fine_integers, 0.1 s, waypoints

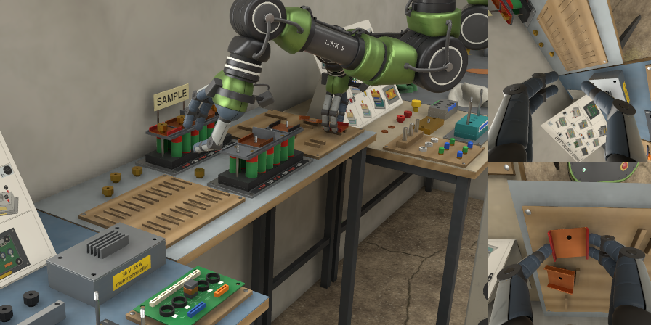R 391 -246 882, 0 0 -100, -2 100 0, 52, tips 0 -34 145, 12 34 147, -12 34 147. L 380 462 1062, 63 -11 -77, -57 60 -56, 34, tips 0 26 146, 12 -25 147, -12 -25 147. Base. Camera -234 1439 1463, 44 -82 -37, -88 -48 2
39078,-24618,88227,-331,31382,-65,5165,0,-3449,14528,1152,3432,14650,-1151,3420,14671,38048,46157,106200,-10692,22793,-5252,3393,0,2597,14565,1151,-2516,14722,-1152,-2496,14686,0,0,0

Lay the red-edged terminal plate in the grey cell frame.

39203,-23235,90232,-531,31455,-14,3719,0,-2470,14351,1152,2623,14545,-1151,2567,14569,38036,46235,106173,-10686,22790,-5241,3365,0,2602,14561,1151,-2619,14716,-1152,-2512,14683,15,68,1
